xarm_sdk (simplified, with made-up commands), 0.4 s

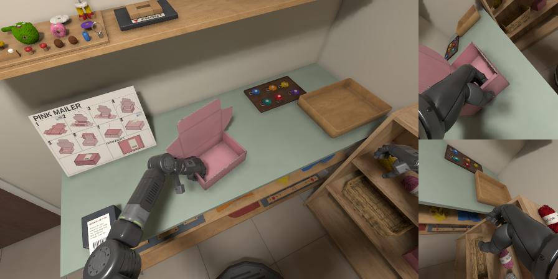R 343 -523 990, 9 -4 -100, 92 -37 10, 59, tips 15 10 124, 21 83 126, 4 84 125, -13 83 121, -27 86 109. L 553 104 864, 1 -3 -100, -22 98 -4, 3, tips 16 -38 124, 20 -56 125, 3 -55 124, -12 -52 122, -27 -51 108. Base. Camera 169 130 1640, 58 -13 -80, -28 -96 -4
right.set_servo_cartesian([343.4, -523.4, 989.9, 174.3, 0.3, 68.0])
right.set_gripper_position(518)
right.move_thumb(14.5, 10.0, 123.8)
right.move_index(20.8, 83.4, 125.5)
right.move_middle(4.3, 83.5, 125.2)
right.move_ring(-12.8, 83.5, 121.4)
right.move_little(-27.0, 85.7, 109.1)
left.set_servo_cartesian([553.1, 103.9, 864.2, -178.0, 0.2, -167.4])
left.set_gripper_position(25)
left.move_thumb(16.1, -37.6, 123.6)
left.move_index(19.7, -56.4, 125.4)
left.move_middle(3.2, -54.5, 124.2)
left.move_ring(-12.4, -52.0, 121.7)
left.move_little(-26.9, -51.3, 108.4)
base.move(0.0, 0.0, 0.0)

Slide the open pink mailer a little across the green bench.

right.set_servo_cartesian([343.4, -523.5, 989.8, 174.3, 0.3, 68.0])
right.set_gripper_position(516)
right.move_thumb(14.6, 9.9, 123.8)
right.move_index(20.8, 82.9, 124.8)
right.move_middle(4.3, 83.7, 125.1)
right.move_ring(-12.8, 83.7, 121.4)
right.move_little(-27.0, 85.9, 109.1)
left.set_servo_cartesian([555.6, 107.5, 864.5, -178.0, 0.1, -166.2])
left.set_gripper_position(0)
left.move_thumb(15.9, -56.6, 115.6)
left.move_index(19.7, -43.3, 120.4)
left.move_middle(4.2, -50.5, 122.2)
left.move_ring(-12.3, -50.0, 120.7)
left.move_little(-26.9, -51.4, 108.4)
base.move(0.0, 0.1, 0.0)
